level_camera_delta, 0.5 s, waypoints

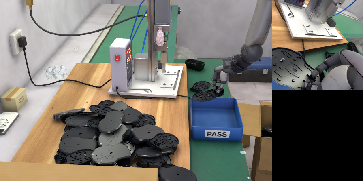R 273 597 1219, -24 97 -9, -39 -1 92, 4, tips 14 27 104, 13 50 105, 5 38 53, -8 36 47. Camera 670, -1 44 90, 100 3 0

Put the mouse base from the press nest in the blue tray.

R507501445499480500496t501506498i501494498m500500501r500500500
